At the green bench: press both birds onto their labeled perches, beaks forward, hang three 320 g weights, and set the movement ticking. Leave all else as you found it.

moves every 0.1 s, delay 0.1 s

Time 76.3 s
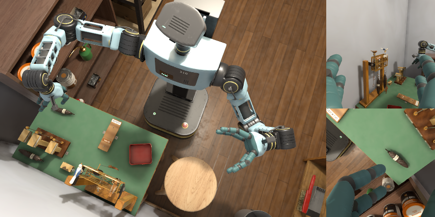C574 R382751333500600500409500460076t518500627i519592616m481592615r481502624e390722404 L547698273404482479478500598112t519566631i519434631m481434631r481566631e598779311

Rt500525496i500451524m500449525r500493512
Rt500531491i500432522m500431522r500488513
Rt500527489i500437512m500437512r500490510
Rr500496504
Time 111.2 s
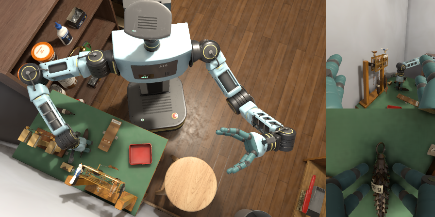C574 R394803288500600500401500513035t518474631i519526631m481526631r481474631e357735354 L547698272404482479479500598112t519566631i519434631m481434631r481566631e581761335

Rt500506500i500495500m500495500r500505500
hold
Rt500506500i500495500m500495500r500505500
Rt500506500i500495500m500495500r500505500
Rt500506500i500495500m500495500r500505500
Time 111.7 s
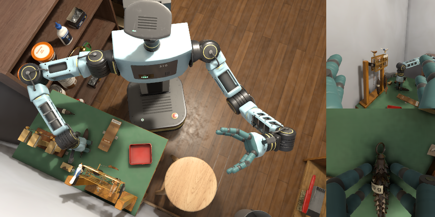C574 R394803288500600500401500513025t518481631i519521631m481521631r481479631e357735354 L547698272404482479479500598112t519566631i519434631m481434631r481566631e581761335

Rt500506500i500495500m500495500r500505500
Rt500501500i500495500m500499500r500505500
Rt500507497i500490497m500490497r500509497
Rt500519490i500472486m500471486r500528486
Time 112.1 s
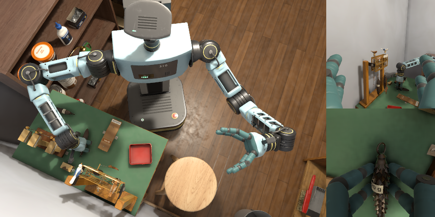C574 R394803288500600500401500513018t518484632i519518632m481519632r481482632e357735354 L547698272404482479479500598112t519566631i519434631m481434631r481566631e581761335

Rt500530482i500458471m500457471r500541471
Rt500532480i500455465m500454465r500544466
R500498501
R500495501t500530481r500543467
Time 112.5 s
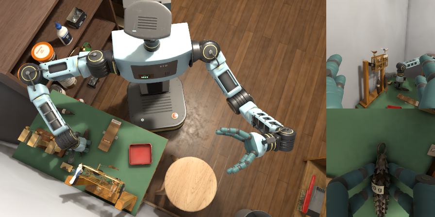C574 R394803288500600500401500513013t519487630i519516631m481517631r481485630e357735354 L547698272404482479479500598112t519566631i519434631m481434631r481566631e581761335

R500486501
R503475501
R516467499498502502500
R531463497496503505500
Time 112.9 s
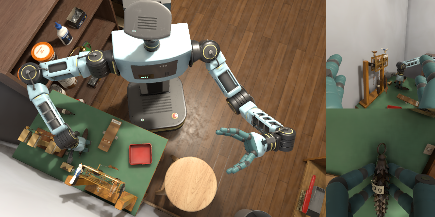C574 R394798288500600499401500513013t519487630i519516631m481517631r481485630e357735354 L547698272404482479479500598112t519566631i519434631m481434631r481566631e581761335

R547463495493505507500
R557465494491506508500
R562467495488507509500e519475452
R564468496486507509500e525469448
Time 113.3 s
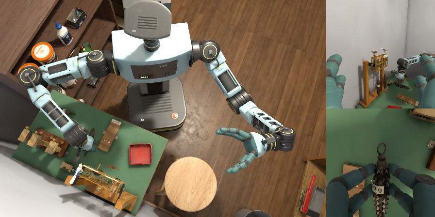C574 R410786285491599491402493519013t519487630i519516631m481517631r481485630e361729342 L547698272404482479479500598112t519566631i519434631m481434631r481566631e581761335

R563468496484507510500
R563469495482508511500
R563469490479508511500
R562470485477508512500
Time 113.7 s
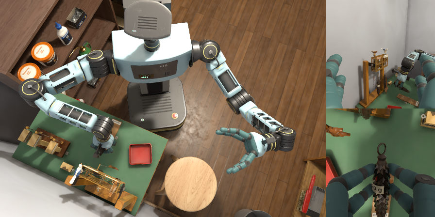C574 R434774282475592470406485532013t519487630i519516631m481517631r481485630e375717322 L547698272404482479478500598112t519566631i519434631m481434631r481566631e581761336

R558472476475508512500e575467454
R553474467473509513500e581467464
R547475459470509514500e585463478
R541476453470509514500e584468488
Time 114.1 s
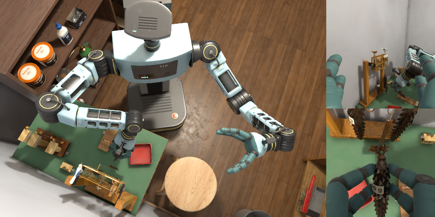C574 R451766273459576450412482545013t519487630i519516631m481517631r481485630e403705308 L547698272404482479478500598112t519566631i519434631m481434631r481566631e581761336

R531480454473508513500t500529482i500455464e571481494
R520485458478506510500e552495496
R506494465486503506500
R495500472
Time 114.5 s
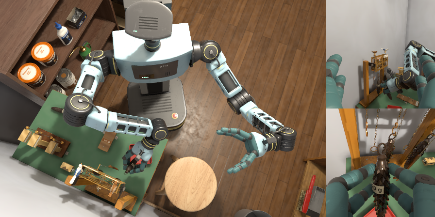C574 R462759258444552435420486558013t519487630i519516631m481517631r481485630e424701307 L548698272404482479478500598112t519566631i519434631m481434631r481566631e581761336

R491502482
hold
R497500498
hold
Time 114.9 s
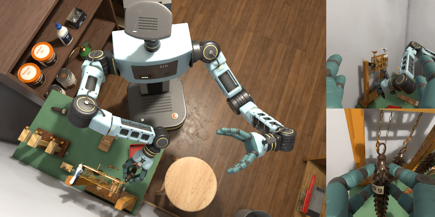C574 R460760251443548433420487558013t519487630i519516631m481517631r481485630e423702306 L547698272404482479479500598112t519566631i519434631m481434631r481566631e581761336

hold
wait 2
R498499501
R497499501
hold
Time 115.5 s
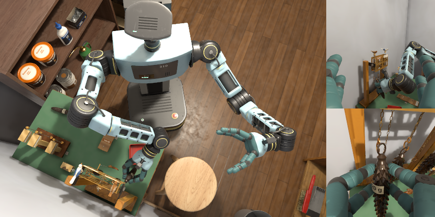C574 R460760251443549433420487558013t519487630i519516631m481517631r481485630e423702306 L547698272404482479479500598112t519566631i519434631m481434631r481566631e581761336

hold
hold
R499502499
R500505497499501500500
R499507496t500529483m500454464
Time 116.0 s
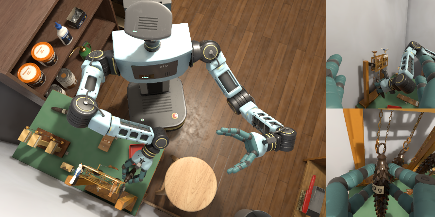C574 R460760251443549433420487558013t519487630i519516631m481517631r481485630e423703306 L547698272404482479479500598112t519566631i519434631m481434631r481566631e581761336

R498506496
R497506495497500501500
R496506495494500502500
R496507494490499504500
